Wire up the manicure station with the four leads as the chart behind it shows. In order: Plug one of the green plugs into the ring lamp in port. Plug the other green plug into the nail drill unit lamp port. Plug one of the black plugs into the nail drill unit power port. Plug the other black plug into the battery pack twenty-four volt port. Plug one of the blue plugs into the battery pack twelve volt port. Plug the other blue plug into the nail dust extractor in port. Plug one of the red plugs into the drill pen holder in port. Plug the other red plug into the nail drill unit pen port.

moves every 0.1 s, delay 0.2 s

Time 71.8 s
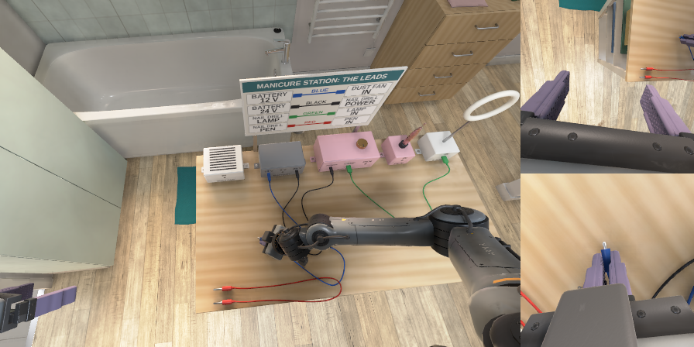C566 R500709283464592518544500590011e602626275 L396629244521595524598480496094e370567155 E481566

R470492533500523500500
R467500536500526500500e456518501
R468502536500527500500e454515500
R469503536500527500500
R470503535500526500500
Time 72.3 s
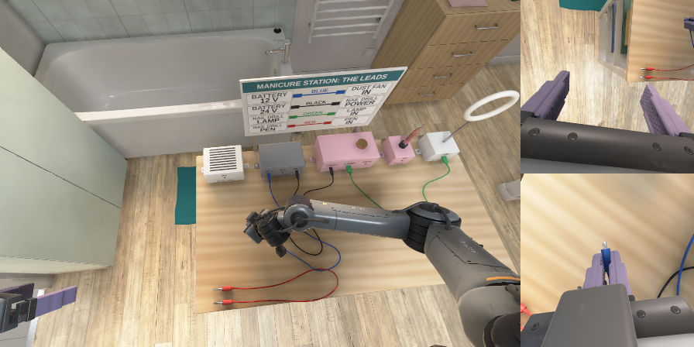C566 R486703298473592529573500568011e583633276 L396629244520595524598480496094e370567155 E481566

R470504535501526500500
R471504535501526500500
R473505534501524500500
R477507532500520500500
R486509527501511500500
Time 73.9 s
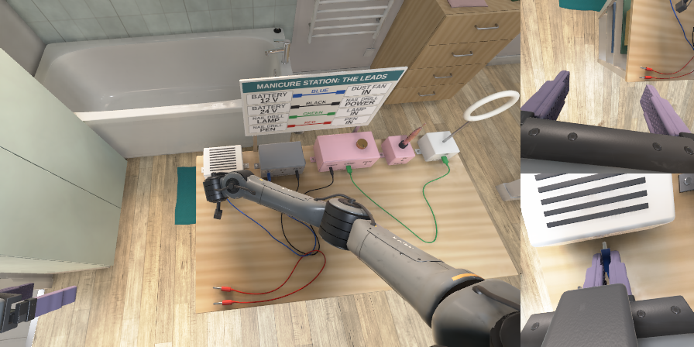C566 R464710331496592540599500511011e544629278 L396629244521595524598480496094e370567155 E481566

R499500506
R499499508
R499499508
R500498511
R501497515
R501497514
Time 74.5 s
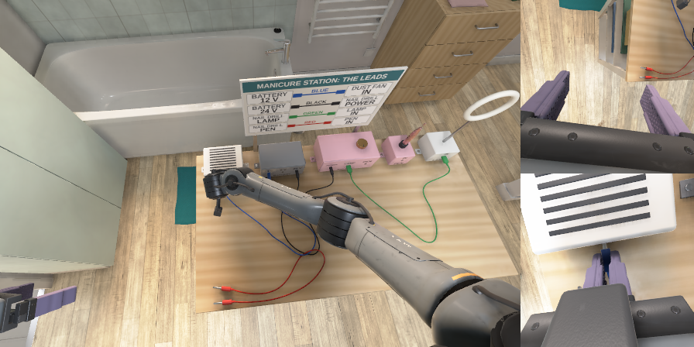C566 R464710334496592539599499511011e541628279 L396629244521595524598480496094e370567155 E481566

R501497512
R501498505
R500499502
R500500499
R500501498
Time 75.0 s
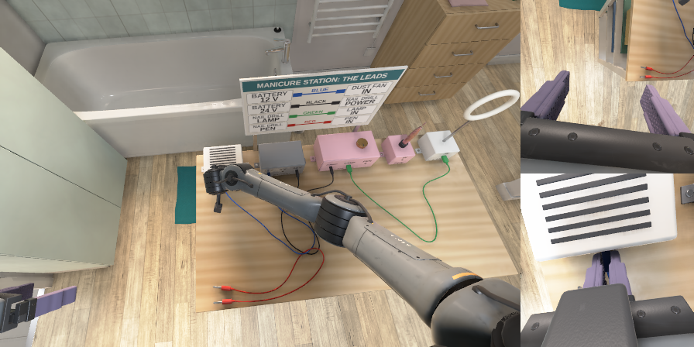C566 R463710335496592539599500511011e541628279 L396629244521595524598480496094e370567155 E481566

hold
hold
R500501498499500500523
hold
hold
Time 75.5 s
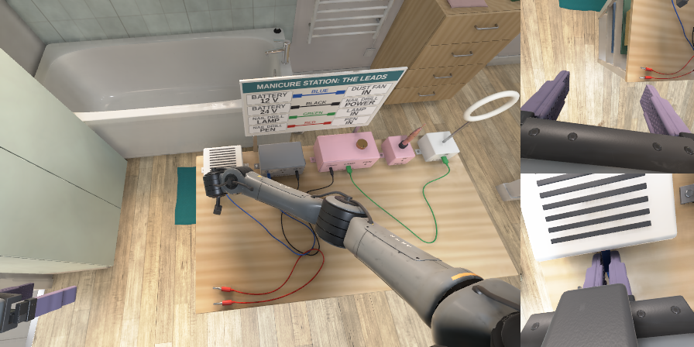C566 R463710335496592540599500511011e541628279 L396629244521595524598480496094e370567155 E481566

R500501497500500500500
R500500499
hold
R501494497
R501484491
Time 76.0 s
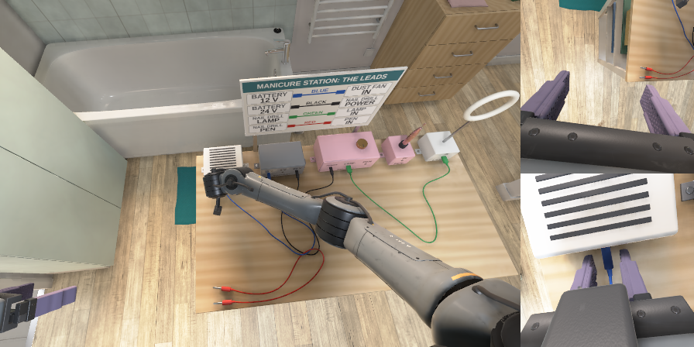C566 R463710334496592540599500511034e541628279 L396629244521595524598480496094e370567155 E481566

R502478484500498500500
R503478477500494500500
R505486466500489500500e524511493
R506494455500482500500e529511492
R507499447499476499500e531511491
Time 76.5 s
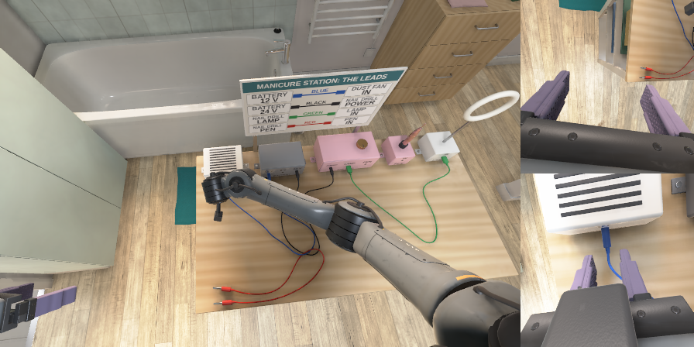C566 R465701323492592540598500520034e551633276 L396629244521595524598480496094e370567155 E481566

R508501444499474499500
R508501444499474500500
R508501443499474500500
R508501443500475499500e522500499
R508501443500475499500e518497502
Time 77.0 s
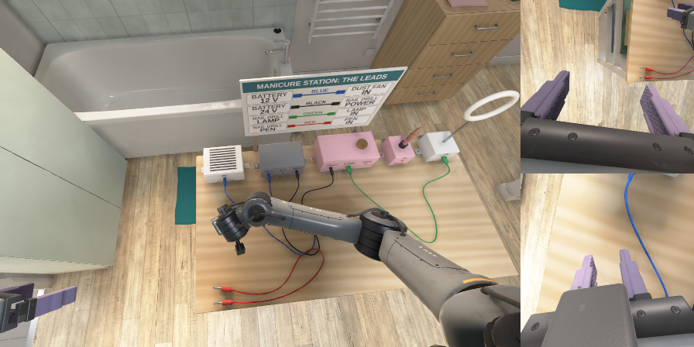C566 R469700294475592531578500562034e568637272 L396629244521595524598480496094e370567155 E481566

R508501443499474499500e516497503
R509501443499474500500e513497502
R509500443499474500500e510497503
R509500443499474499500e506498502
R508502448499477499500e502499501
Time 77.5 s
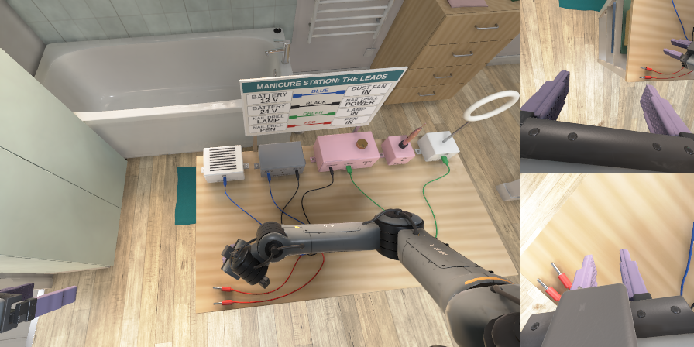C566 R474700262464592516540499592034e576635274 L396629244521595524598480496094e370567155 E481566

R505505456499481500500e499499502
R501509471500487500500
R496515486500493500500
R495515496
hold
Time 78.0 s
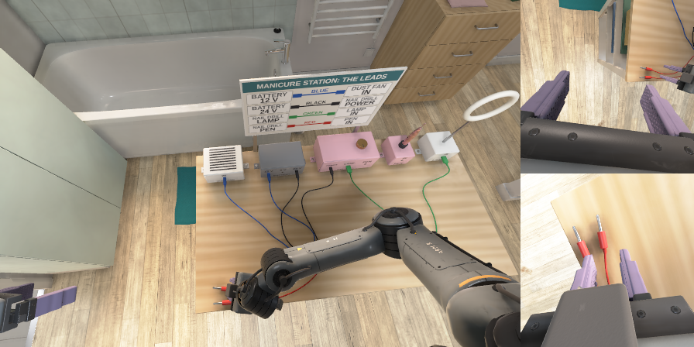C566 R476704242462592505510499599034e575635275 L396629244521595524598480496094e370567155 E481566

hold
hold
hold
R495510500
R491519500
R489521500
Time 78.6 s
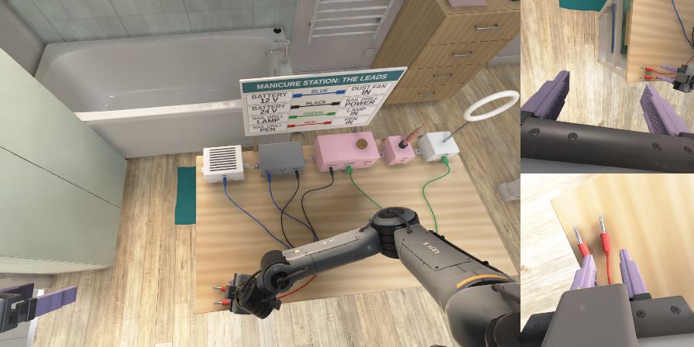C566 R474708242462592504510499599034e573635274 L396629244521595524598480496094e370567155 E481566

R491518501
R493514500
R495511500
R496509500
R498508500
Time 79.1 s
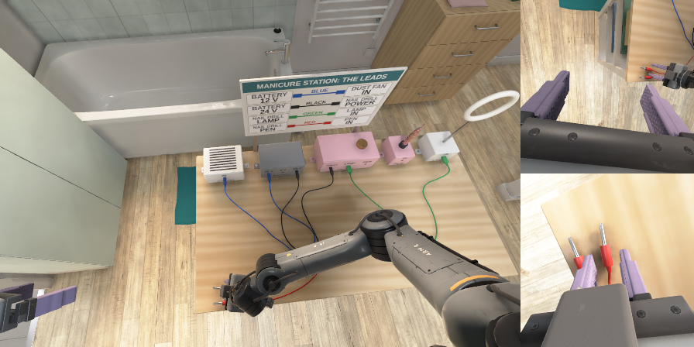C566 R470717242462592504510500599034e568637273 L396629244521595524598480496094e370567155 E481566

R500505500
hold
hold
R500502500500500500466
hold
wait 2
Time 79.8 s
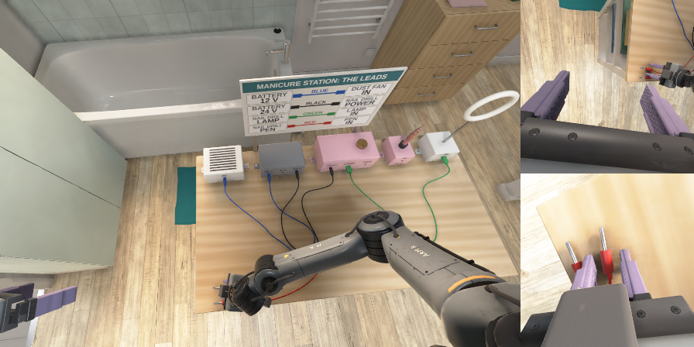C566 R469719242462592504510500600032e567637273 L396629244521595524598480496094e370567155 E481566

hold
hold
hold
hold
R501487503e502497505
R502471506e506496506
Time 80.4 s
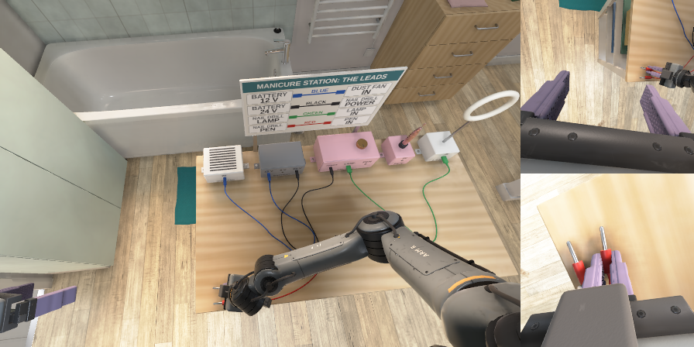C566 R469719242462592504510500600013e567637273 L396629244521595524598480496094e370567155 E481566

R503462509500501500500e509497503
R506462511500502500500e510499500
R512470525500505499500e515497502
R518481540500509499500e521493506
R522491551500511500500
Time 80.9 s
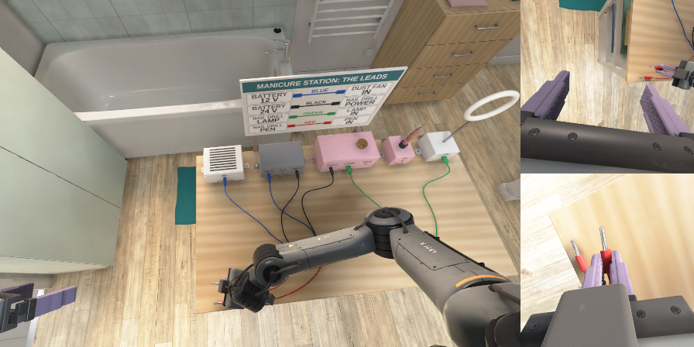C566 R472701249462592506514500599013e573635275 L396629244521595524598480496094e370567155 E481566

R524497554500512500500
R525500556500513500500
R525500556500514500500
R527500555500514500500e523485509
R529500554501513500500e523484508
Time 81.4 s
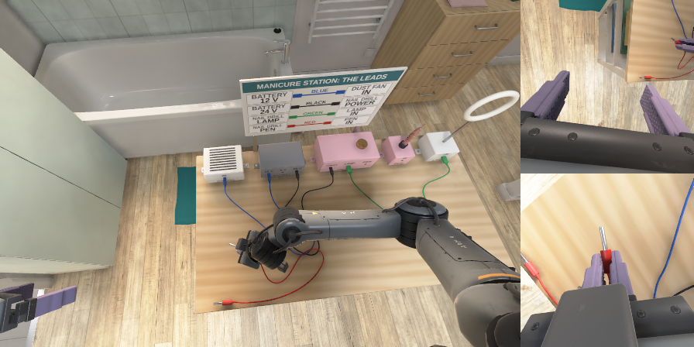C566 R487699282465592515539500592013e588628279 L396629244521595524598480496094e370567155 E481566

R533500552501513500500e525484504
R538501548500514500500e527484501
R544502542500513500500
R547502537500513500500
R551502532500513500500
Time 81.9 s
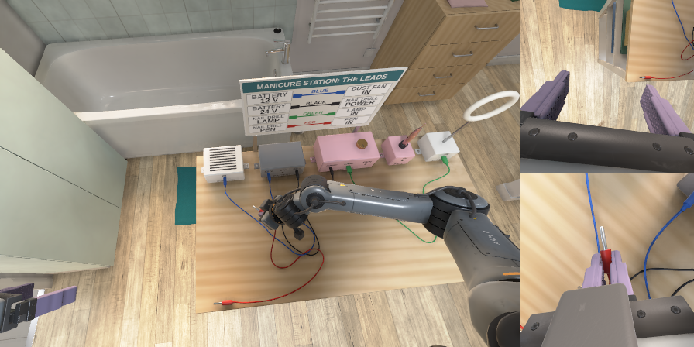C566 R505699306469592523559500581013e602620281 L396629244521595524598480496094e370567155 E481566

R554503527500512500500
R558503520500511500500
R559503515501511500500e534475488
R559503512501510500500
R559503510500510500500
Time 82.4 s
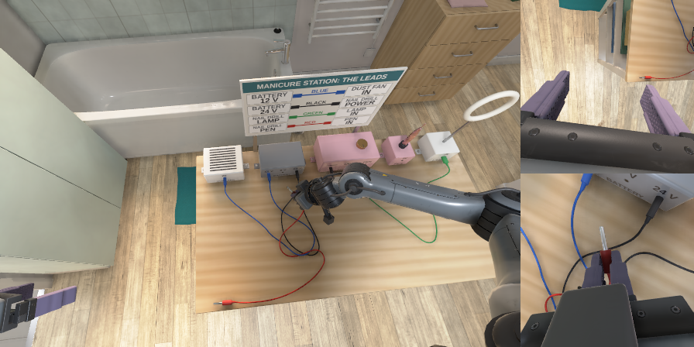C566 R539701320476592530577499563013e620608275 L396629244521595524598480496094e370567155 E481566

R560504509500510500500
R561504509500510500500
R561503509500509500500
R560503510500510500500
R560503510500510500500
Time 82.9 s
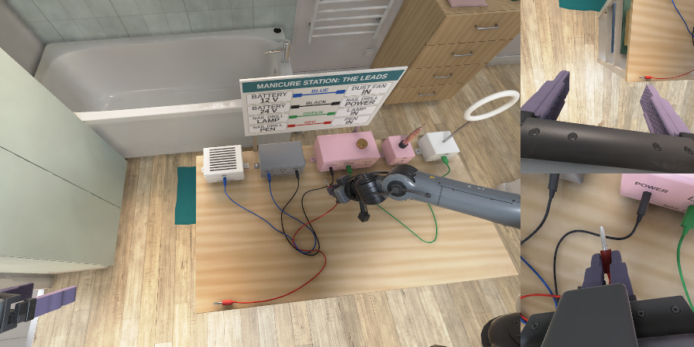C566 R572702326482592534588500548013e634594267 L396629244521595524598480496094e370567155 E481566

R560503509500510500500
R560503509500510500500
R560504509500510500500
R560504509500509500500
R561503508500510500500
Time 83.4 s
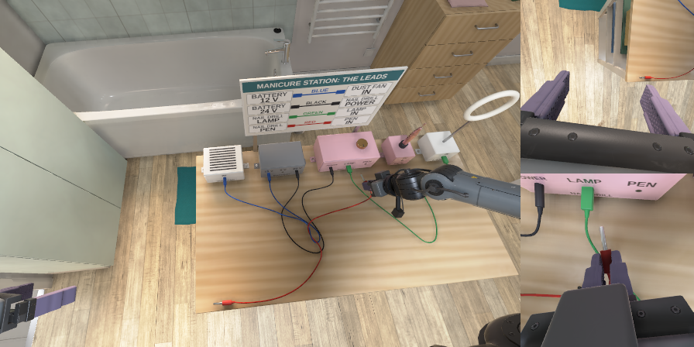C566 R605704331488592537595500530013e640584263 L396629244521595524598480496094e370567155 E481566

R561503509500510500500
R559504509500510499500
R552505511501509499500
R542507512500507500500
R524510515500504500500
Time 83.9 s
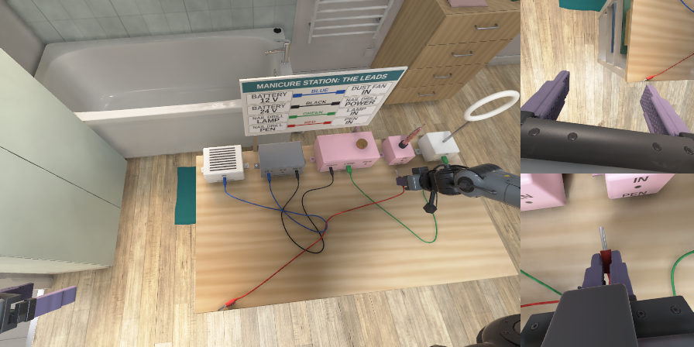C566 R636707336495592538599500513013e641583261 L396629244521595524598480496094e370567155 E481566

R506510518e490518510
R498507518e490514511
R498502516
R500500508
hold
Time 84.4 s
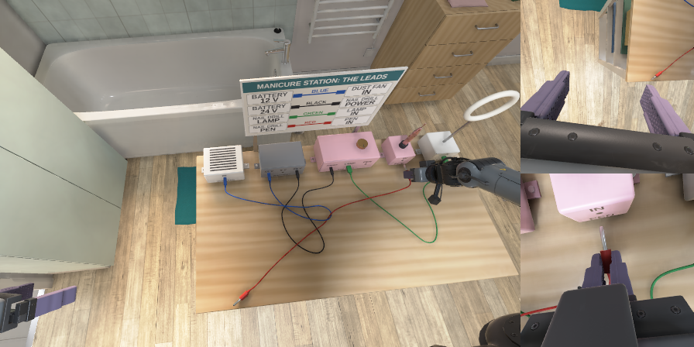C566 R640710345496592539599500511013e637591266 L396629244521595524598480496094e370567155 E481566

R500500500
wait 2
R500500503
R499500505
R499500506
R499501506
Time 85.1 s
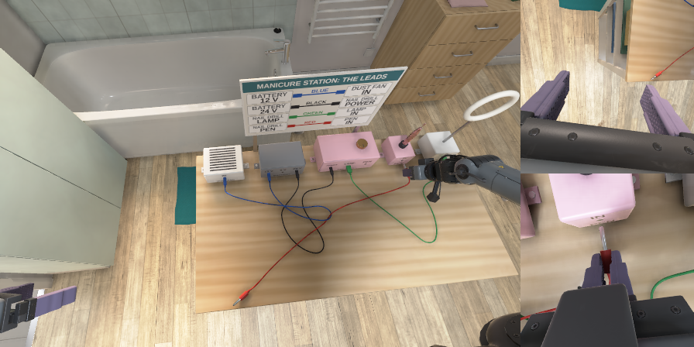C566 R640710346496592539599500511013e636592266 L396629244521595524598480496094e370567155 E481566

R499500506
R499499506
R499499505
hold
hold
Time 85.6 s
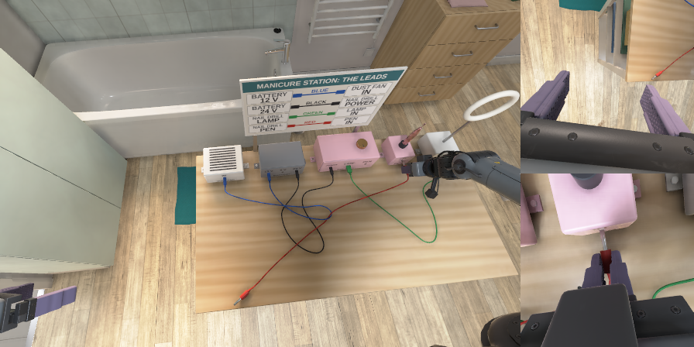C566 R639710349496592538599500511013e634594268 L396629244521595524598480496094e370567155 E481566

hold
R499500505
R499500509
R499499510
R498499512
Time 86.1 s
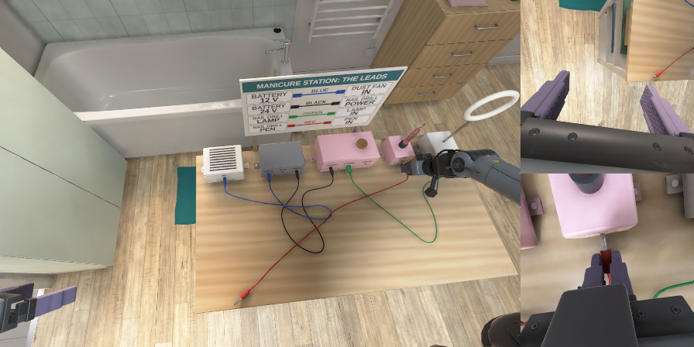C566 R639710351496592538599500511013e633595269 L396629244521595524598480496094e370567155 E481566

R498498513
R498497516
R497495519
R497494519
hold
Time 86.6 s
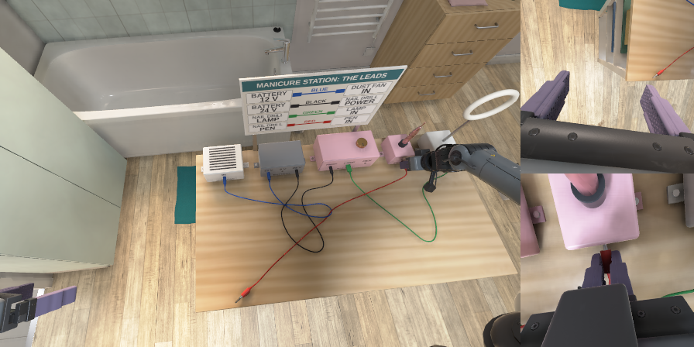C566 R639710354496593537599500511013e630597272 L396629243521595524598480496094e370567155 E481566

hold
R499496509
R499498504
R500499501
R500500499
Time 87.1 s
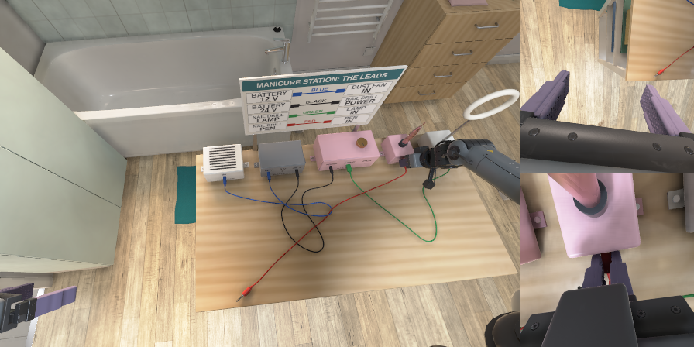C566 R639710355496593537599500511013e630597272 L396629243521595524598480496094e370567155 E481566

R500500499
hold
hold
R500500499500500500521
hold
hold
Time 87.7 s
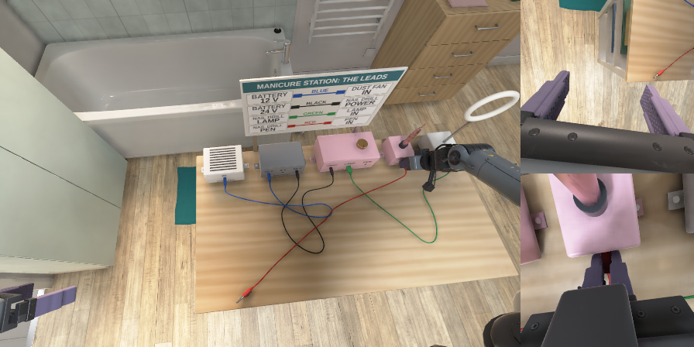C566 R639711355496592538599500511013e631597271 L396629244521595524598480496094e370567155 E481566

hold
hold
hold
R500494496
R500482490
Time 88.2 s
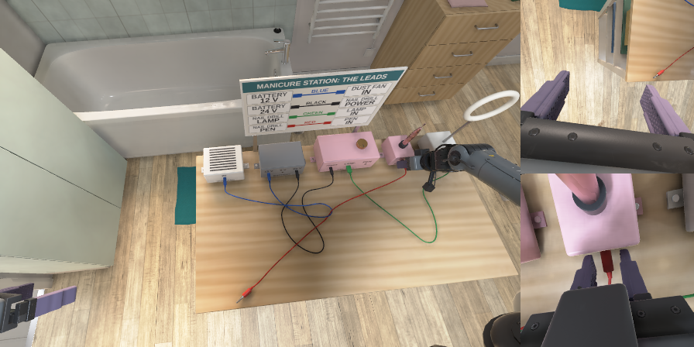C566 R639710354496592538599500511034e631597271 L396629244521595524598480496094e370567155 E481566

R497476483500497500500
R486479478500493500500
R472486474500489500500
R462494471500484501500
R457499470500482501500
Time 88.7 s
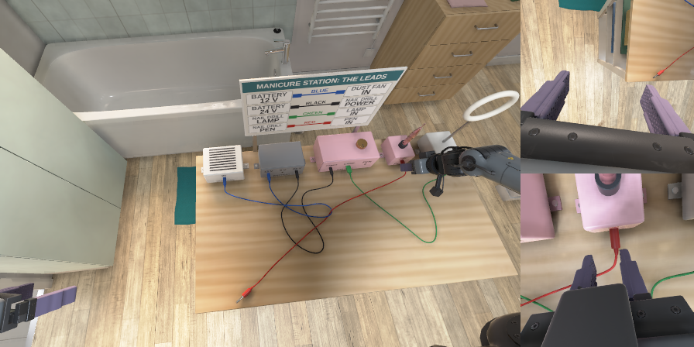C566 R632701344493592538598499520034e640584264 L396629244521595524598480496094e370567155 E481566

R455501470500481500500
R455500471500481500500
R456500471500481500500
R456501470499482500500
R455500470499482501500
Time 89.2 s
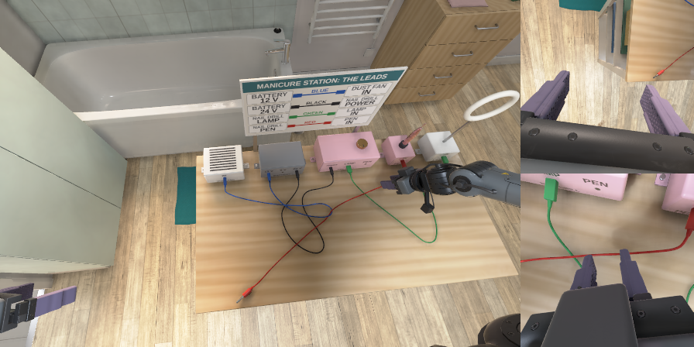C566 R608700328480592533585499553034e642578261 L396629244521595524598480496094e370567155 E481566

R456499470500481501500
R457500469500481500500
R456501469500481500500
R455500470500482500500
R456500470500482500500
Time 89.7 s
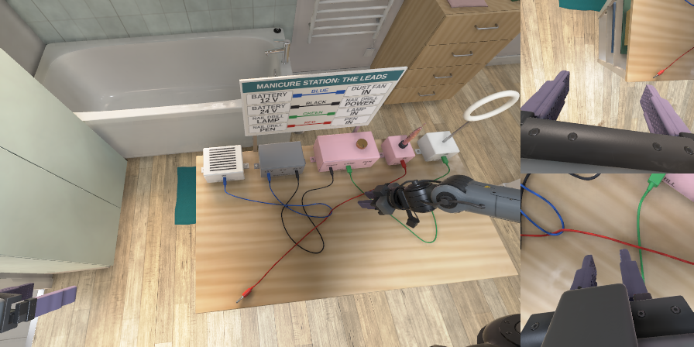C566 R584700311470592524561499580034e642579261 L396629244521595524598480496094e370567155 E481566

R456500470500481500500
R456500469499481500500e493515507
R457500469499482500500
R457499470500482500500
R457500469500481500500
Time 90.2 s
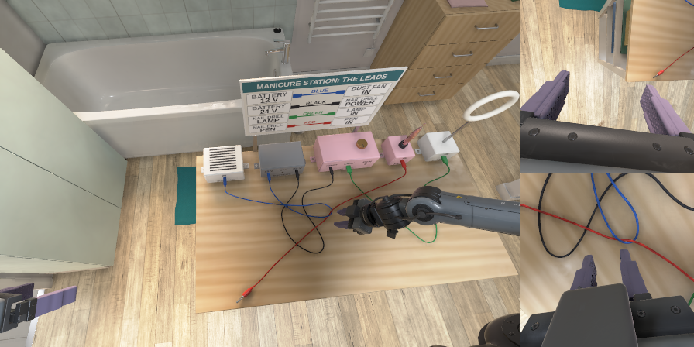C566 R559701294464592512529500596034e639588263 L396629244520595524598480496094e370567155 E481566

R456500470500481500500
R457500470499482500500
R457500469499482500500
R457500469500482500500
R457500469500481500500e471529515
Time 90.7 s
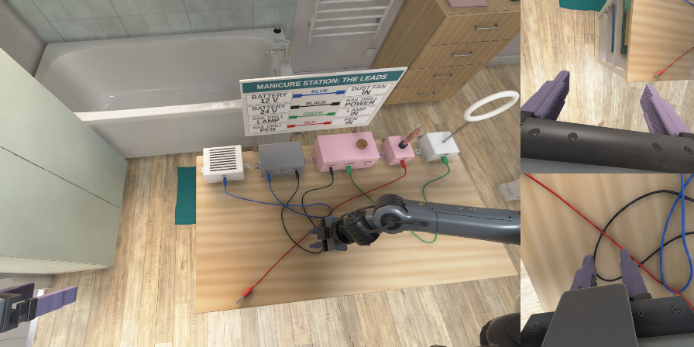C566 R536700277462592498494500600034e630603268 L396629244520595524598480496094e370567155 E481566

R458499469500481500500
R458499470500482500500
R458500469500482500500
R458500469500481500500
R458499470500481500500
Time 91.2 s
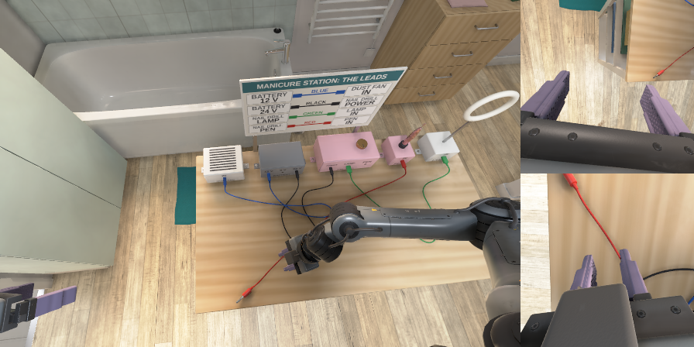C566 R512700259465592485460499591034e610619275 L396629244520595524598480496094e370567155 E481566

R461501472499483500500
R465504475499486500500
R474509480500490499500
R484515487500495500500
R493514493500498500500
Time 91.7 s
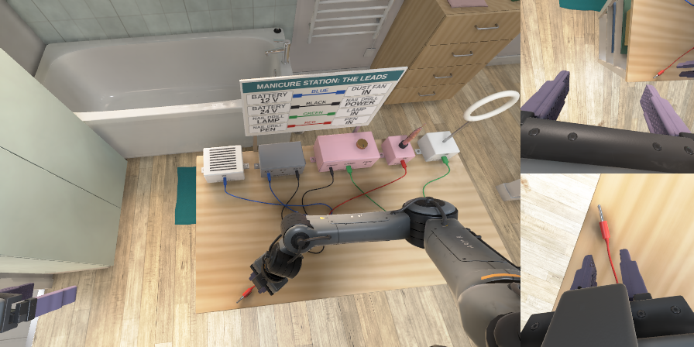C566 R492702245471592475435500576034e586630278 L396629244520595524598480496094e370567155 E481566

R498507498
hold
hold
R501500500
hold
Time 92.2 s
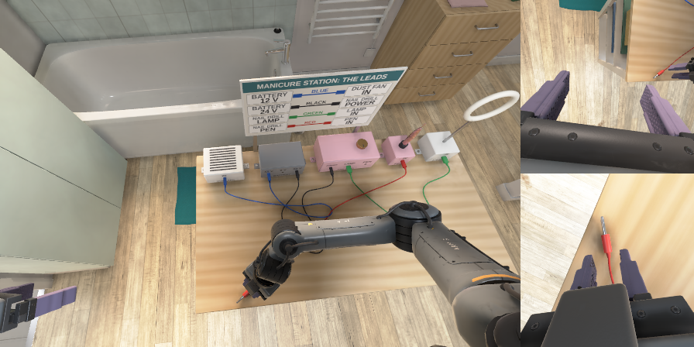C566 R490706243471592475433500575034e583632277 L396629244521595524598480496094e370567155 E481566

hold
R497510497
R494519494
R493521493
R494518495
R495514496e494503498
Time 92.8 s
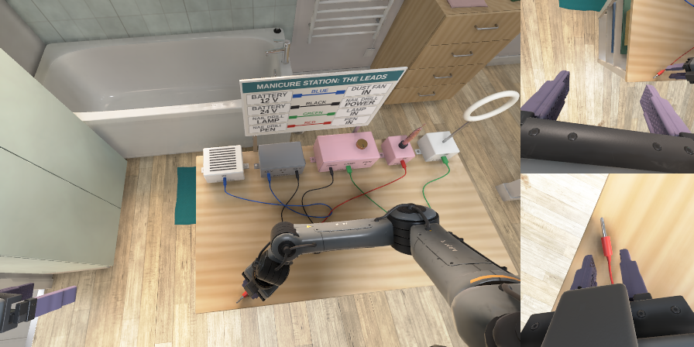C566 R488712241472592474433500575034e581634275 L396629244521595524598480496094e370567155 E481566

R496511496
R498509498
R499508499
hold
hold
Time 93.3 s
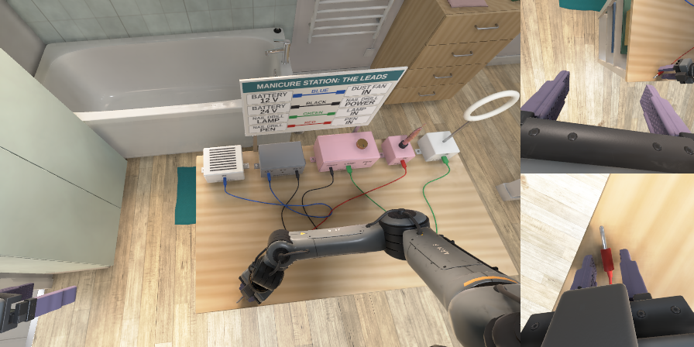C566 R487718240471592475433500575034e579635273 L396629244521595524598480496094e370567155 E481566

R499502499500500500466
hold
hold
hold
R499502500
hold
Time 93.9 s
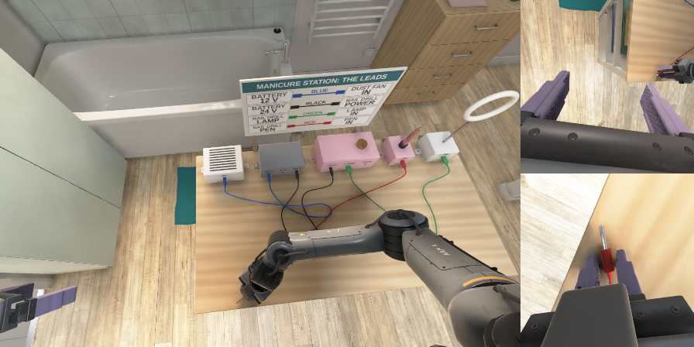C566 R487719240472593475434500575013e578635273 L396629244521595524598480496094e370567155 E481566

hold
hold
R500486502
R501471504
R502462509500501500500
R503461513500504500500
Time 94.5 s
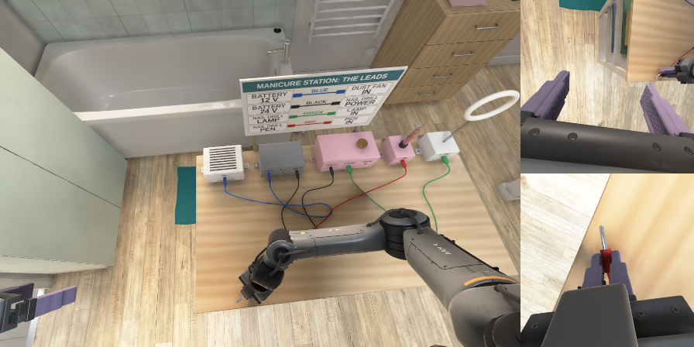C566 R487712241471592475434500575013e580634275 L396629244521595524598480496094e370567155 E481566

R507470527500510500500
R510482542500517500500
R513492551499522500500
R513498553500524500500
R514500554500524500500
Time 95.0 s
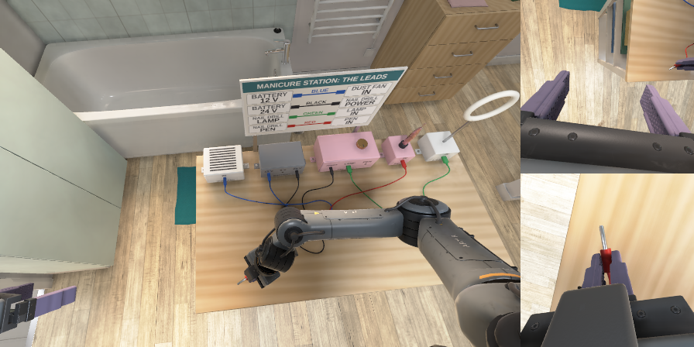C566 R492699261465592484458500591013e589628279 L396629244521595524598480496094e370567155 E481566

R514500554500524500500
R515500553500524500500e518488502
R517501552500524500500
R521501550501524500500
R526501546500524500500
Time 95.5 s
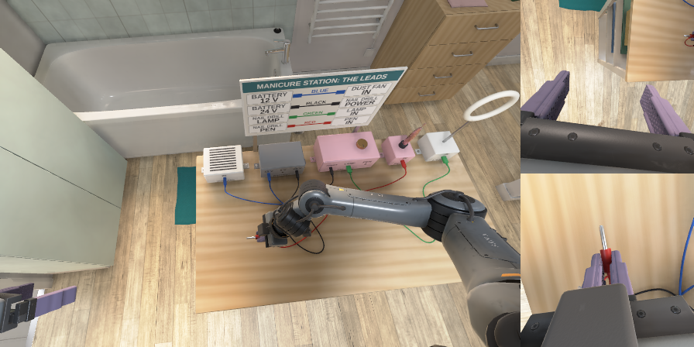C566 R499699288462592499498500600013e600622280 L396629244521595524598480496094e370567155 E481566

R531501543500524500500
R536502541501524500500
R543503536501524500500
R548503531500524500500
R553504526500523500500
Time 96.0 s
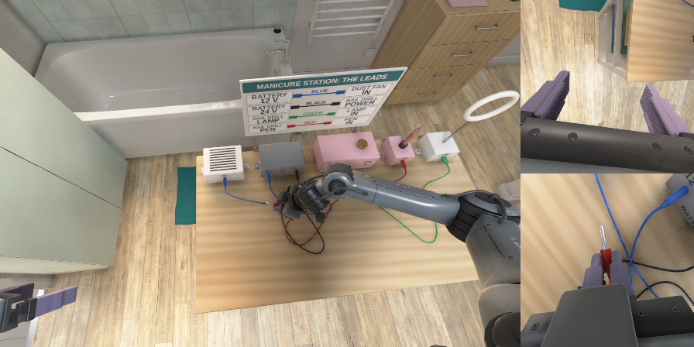C566 R518700311465592517543500590013e612617276 L396629244521595524598480496094e370567155 E481566

R557505521500522500500e530479488
R561505516500521500500
R562504513500520500500
R561505511500520500500
R561505512500520500500
